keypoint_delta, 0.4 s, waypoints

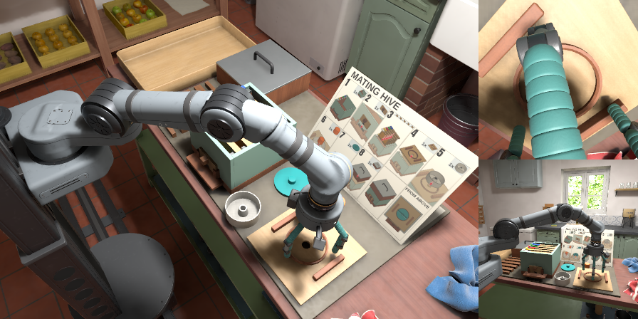R 181 892 443, -1 100 0, 81 0 58, 128. Camera 942, 0 78 63, 100 0 0

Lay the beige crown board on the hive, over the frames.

R500518500531501522467501475
